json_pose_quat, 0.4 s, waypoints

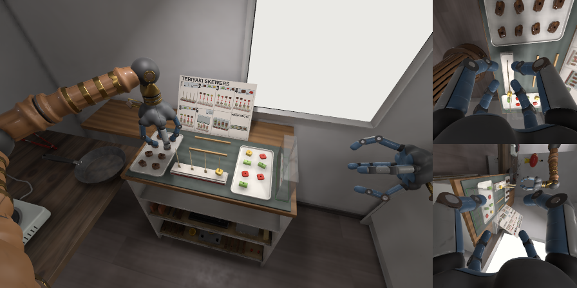R 561 -392 261, 12 94 -33, 73 14 67, 112, tips 0 -66 179, 66 0 179, 0 66 178, -66 0 178. L 661 288 213, 0 -1 -100, 84 54 0, 47, tips 0 33 179, 33 0 179, 0 -33 179, -33 0 179. Base. Head 7 45. Camera 117 9 759, 70 9 -71, 12 -99 0
{"right": {"position": [0.561, -0.392, 0.261], "rotation": [0.187, -0.359, -0.731, -0.549], "gripper": 0.112, "thumb": [0.000, -0.066, 0.179], "index": [0.066, 0.000, 0.179], "middle": [0.000, 0.066, 0.178], "ring": [-0.066, 0.000, 0.178]}, "left": {"position": [0.661, 0.288, 0.213], "rotation": [0.001, 0.482, 0.876, -0.003], "gripper": 0.047, "thumb": [0.000, 0.033, 0.179], "index": [0.033, 0.000, 0.179], "middle": [0.000, -0.033, 0.179], "ring": [-0.033, 0.000, 0.179]}, "base": [0.000, 0.000, 0.000], "head": [0.121, 0.779]}

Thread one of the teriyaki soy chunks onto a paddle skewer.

{"right": {"position": [0.561, -0.391, 0.261], "thumb": [0.000, -0.065, 0.179], "index": [0.066, 0.000, 0.178]}, "left": {"position": [0.667, 0.361, 0.175], "rotation": [0.002, 0.553, 0.833, 0.000], "index": [0.033, 0.000, 0.178], "ring": [-0.033, 0.000, 0.178]}}
